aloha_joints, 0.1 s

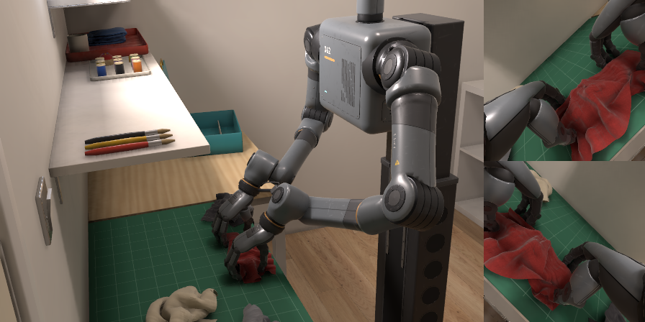R joints -10 29 -48 111 -16 -58 51, 398 -97 797, -3 -1 -100, 99 13 -3, 47, tips 17 18 123, 27 82 125, 6 82 124, -15 78 121. L joints 20 45 -78 110 -10 -58 82, 410 62 796, 0 -1 -100, -98 20 0, 45, tips 17 -17 123, 26 -77 125, 6 -80 124, -15 -76 121. Torso joints 757. Base. Camera 732 1206 1581, -25 -89 -38, -95 29 -6
[0.347, 0.789, -1.366, 1.921, -0.178, -1.021, 1.438, 0.47, 0.017, -0.017, 0.123, 0.026, -0.077, 0.125, 0.006, -0.080, 0.124, -0.015, -0.076, 0.121, -0.174, 0.503, -0.842, 1.944, -0.273, -1.017, 0.884, 0.49, 0.017, 0.018, 0.123, 0.027, 0.082, 0.125, 0.006, 0.082, 0.124, -0.015, 0.078, 0.121, 0.757, 0.000, 0.000, 0.000]

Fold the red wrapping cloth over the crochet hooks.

[0.347, 0.788, -1.367, 1.917, -0.173, -1.018, 1.438, 0.18, 0.018, -0.037, 0.120, 0.025, -0.067, 0.123, 0.006, -0.072, 0.123, -0.015, -0.073, 0.121, -0.174, 0.502, -0.842, 1.943, -0.272, -1.019, 0.884, 0.28, 0.018, 0.032, 0.121, 0.026, 0.072, 0.124, 0.006, 0.077, 0.123, -0.015, 0.075, 0.121, 0.756, 0.000, 0.000, -0.001]
